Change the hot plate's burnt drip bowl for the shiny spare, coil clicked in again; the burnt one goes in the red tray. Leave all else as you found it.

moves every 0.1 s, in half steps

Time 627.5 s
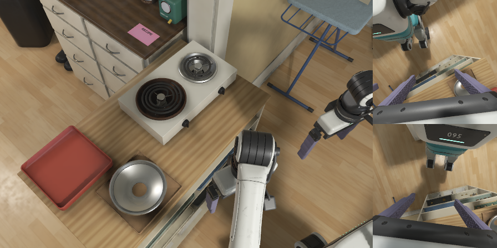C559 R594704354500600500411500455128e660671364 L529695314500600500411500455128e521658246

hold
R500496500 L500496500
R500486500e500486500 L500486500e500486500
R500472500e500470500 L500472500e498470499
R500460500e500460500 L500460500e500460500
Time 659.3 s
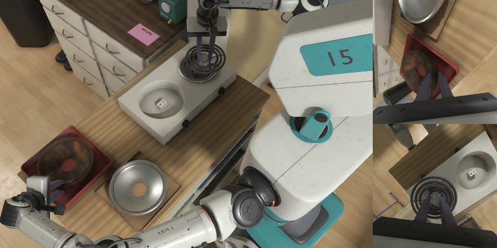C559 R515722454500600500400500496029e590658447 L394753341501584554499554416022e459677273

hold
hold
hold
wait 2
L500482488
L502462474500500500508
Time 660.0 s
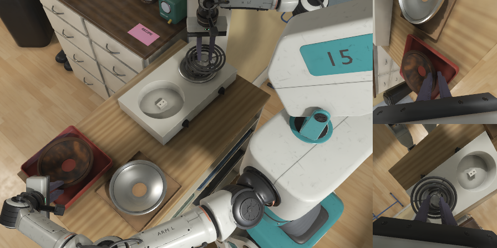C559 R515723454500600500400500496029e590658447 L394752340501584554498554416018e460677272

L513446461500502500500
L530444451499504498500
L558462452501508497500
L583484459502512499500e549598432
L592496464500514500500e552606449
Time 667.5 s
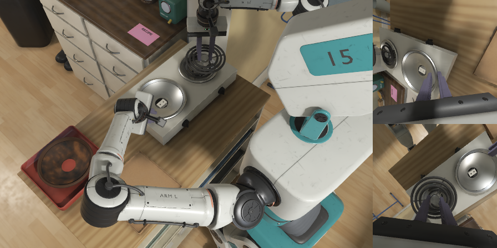C559 R515722454500600500400500496029e590658447 L468740402514587547477549416018e458657299

L494462481
L496462480
L497472486
L499488494
hold
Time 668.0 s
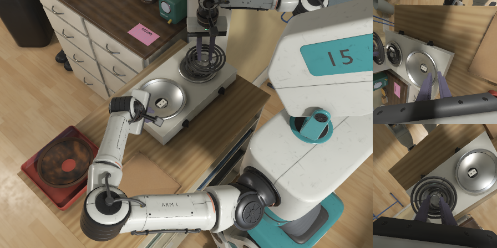C559 R515722454500600500400500496029e590658447 L467732397514587547477549416018e459656293

hold
B500500505
B500500519
R499498498 L497500499 B500500535
L496500497 B500500541
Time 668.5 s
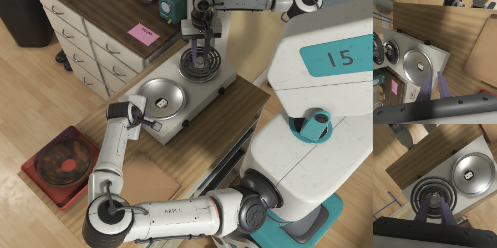C559 R508722450500600500400500490029e583658447 L463732391511587547481548415018e461656286

B500500533
B500500516
L503500503
hold
hold
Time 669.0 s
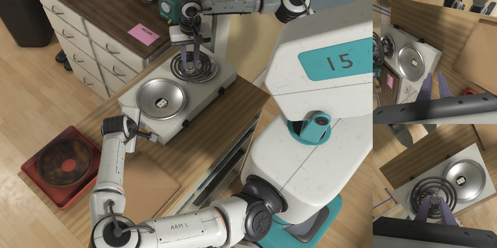C559 R501722445500600500401500484029e576658447 L460733383508587548487549414018e464656278

hold
R481498486500502500500 L490488485500500500540
R461498468500504500500 L481476469500500500540
R441498450500508500500 L471468454500500500540
R429498440501510502500 L466464447500500500540
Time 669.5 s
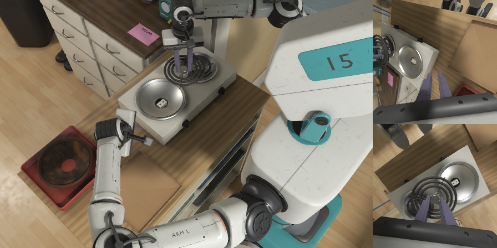C559 R493722438500600500401500488029e568659441 L456728377508587548487549414028e466658272

R421500437501510502500 L471468455500500500540
R422508439501510502500 L478476468500500500540
R437536450501508502500 L489488483500500500540
R456558466 L499496496498500501540
R476560484501502502500 L501500502498500501540
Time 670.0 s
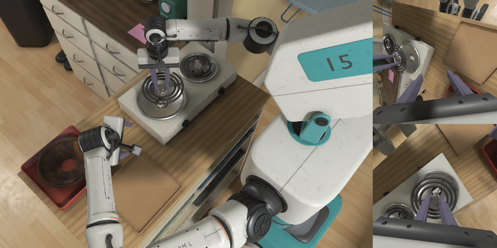C559 R475730423500600500400500496029e550667423 L451723369508587548487549414090e468661265

R492546497 L501500502500500500538
R500524500500500500500
hold
hold
hold
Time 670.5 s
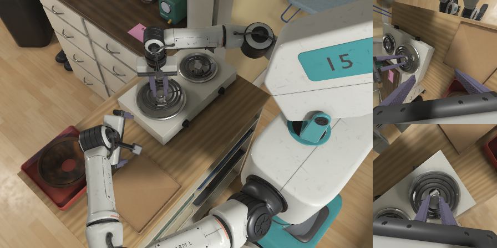C559 R474736423500600500400500496029e550670423 L451723370508587548487549414128e468660265

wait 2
R500502500
R500506500
R500508500
R501508502
R501508502
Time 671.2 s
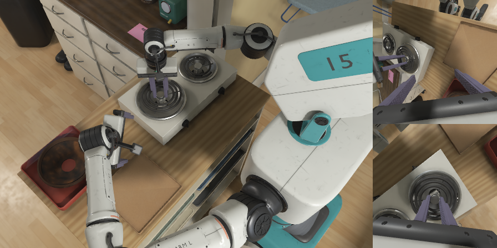C559 R474738423500600500400500496029e550671423 L451723370508587548487549414128e468660265

R500508500
R500508500
R500508500
R500508500
R500508500
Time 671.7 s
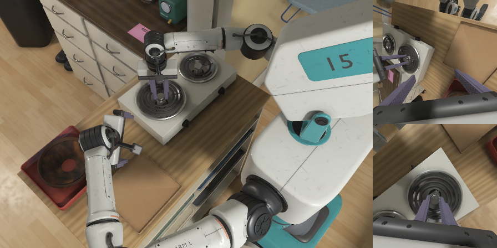C559 R474741423500600500400500496029e550672424 L451723370508587548487549414128e468660265

R500506500
R500506500
R500504500
R500498500
R500494500
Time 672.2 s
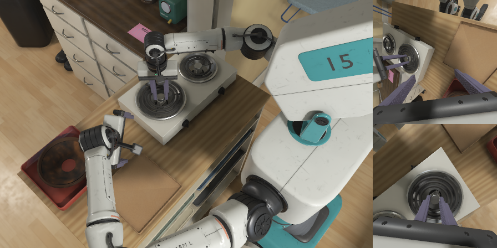C559 R474741423500600500400500496029e550672424 L451723370508587548487549414128e468661265

hold
hold
R500498500
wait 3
R500500500500500500515
R500500500500500500511
hold
hold
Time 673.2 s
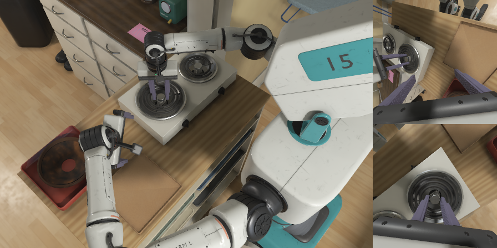C559 R474741423500600500400500496044e550672424 L451723370508587548487549414128e468660265

hold
hold
R500492500
R500474500
R500452500500500500540
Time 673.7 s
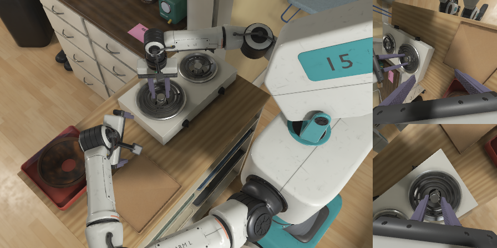C559 R474737423500600500400500496040e550671424 L451723370508587548487549414128e468660265

R502434499500500500540
R513426499500500500540
R534430499500500500540
R553440503500500500540
R564452504500500500540
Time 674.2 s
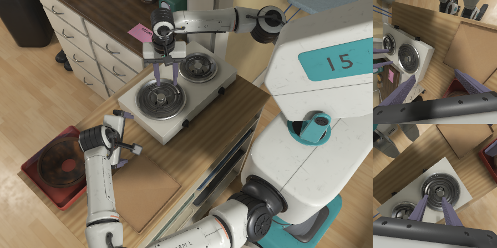C559 R483719423499600500400499496056e556660429 L451723370508587548487549414128e468661265

R561464501499500498540
R546474501499500498540
R529484501499500498540
R513494501499500498540
R504500499499500498521
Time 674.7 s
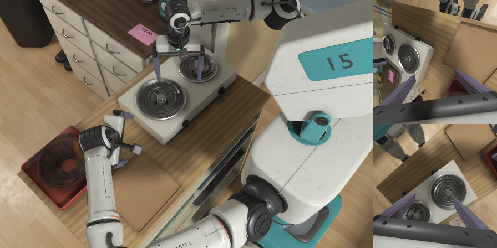C559 R492714424500600500400500496128e566654436 L451723370508587548487549414128e468661265

hold
R500500500
hold
hold
hold
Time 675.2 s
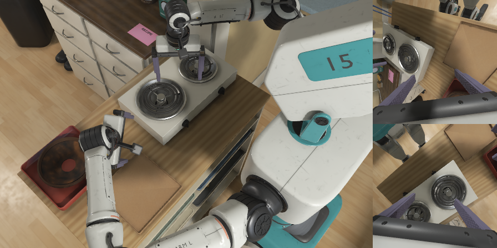C559 R492714424500600500400500496128e566655436 L451723370508587548487549414128e468660265

hold
hold
hold
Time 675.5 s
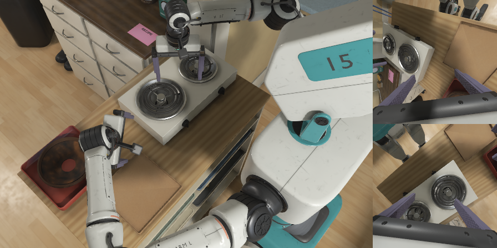C559 R492714424500600500400500496128e566655436 L451723370508587548487549414128e468660265

hold
hold
hold
hold
hold
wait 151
done
